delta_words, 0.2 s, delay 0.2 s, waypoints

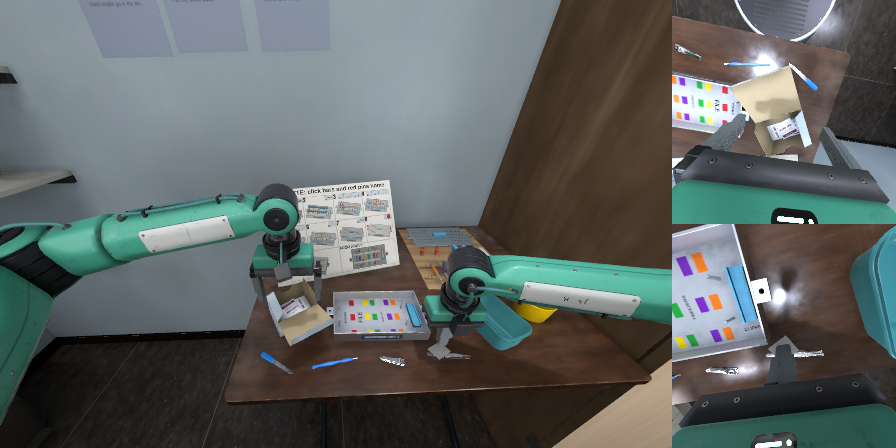R 247 493 316, 0 100 1, 100 0 0, 0. L -101 379 345, 0 100 0, -100 0 -4, 110. Base. Camera 1299, 0 50 86, 100 0 0

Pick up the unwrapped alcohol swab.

R right 1 down 12 away 1 L left 1 tipaway 0 B500500500
